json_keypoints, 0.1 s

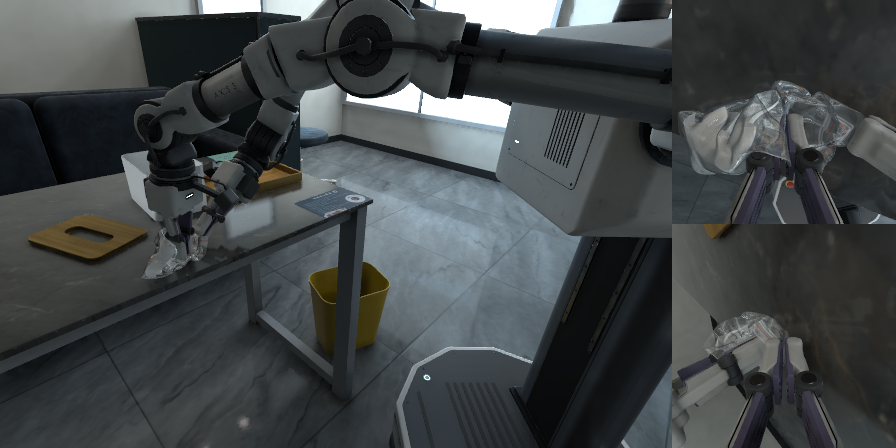R 705 -47 779, 48 61 -64, -39 -50 -77, 1. L 723 15 770, 8 -3 -100, -34 -94 1, 2. Camera 479 547 1096, -3 -89 -45, -100 2 4
{"right": {"points": [648.1, -119.7, 855.0, 709.3, -41.3, 787.0, 701.0, -52.1, 770.4]}, "left": {"points": [713.6, 19.4, 889.4, 719.8, 5.1, 770.0, 727.1, 25.4, 769.9]}}

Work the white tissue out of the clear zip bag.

{"right": {"points": [657.3, -113.4, 867.8, 710.0, -40.6, 787.7, 701.4, -52.3, 773.9]}, "left": {"points": [713.6, 19.0, 894.4, 720.0, 5.5, 774.9, 726.7, 24.3, 774.8]}}
